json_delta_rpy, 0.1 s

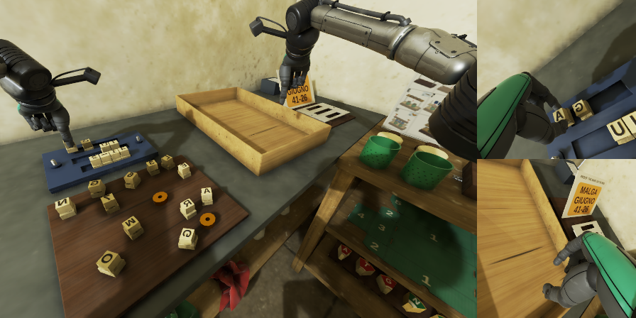R 792 -257 162, -1 -2 -100, 92 -40 0, 20, tips 16 22 124, 15 71 126, 7 43 74, -10 41 66, -22 39 60. L 755 339 54, -1 2 -100, -82 -57 0, 7, tips 15 -30 124, 16 -59 125, 7 -45 63, -11 -43 55, -22 -42 50. Base. Head -10 14. Camera 260 -17 328, 79 -18 -58, -17 -98 7

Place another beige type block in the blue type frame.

{"left": {"position": {"x": 0.2, "y": -0.9, "z": -1.0}, "grip": 0.00}}
